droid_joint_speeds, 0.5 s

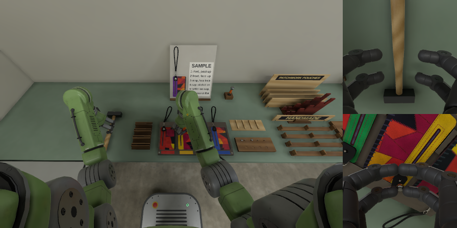R joints -19 -10 59 63 122 145 16, 478 -64 862, 0 0 -100, -56 83 0, 0, tips 18 -8 130, 18 5 130, -18 11 130, -18 -11 130. L joints 23 -8 57 68 106 162 -9, 459 362 892, -1 1 -100, 4 100 1, 45, tips 18 31 131, 18 -31 131, -18 -30 130, -18 31 130. Torso joints 700. Base. Head 0 54. Camera 106 1 1537, 58 0 -81, 0 -100 0

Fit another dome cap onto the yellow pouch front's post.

[0.00, 0.06, -0.17, 0.04, 0.11, -0.14, 0.11, 1.00, 0.000, 0.000, 0.000, 0.000, 0.000, 0.000, 0.000, 0.000, 0.000, 0.000, 0.000, 0.000, 0.00, 0.00, 0.00, 0.00, 0.00, 0.00, 0.00, 0.64, 0.000, 0.000, 0.000, 0.000, 0.000, 0.000, 0.000, 0.000, 0.000, 0.000, 0.000, 0.000, 0.000, 0.000, 0.000, 0.000, 0.00, 0.00]
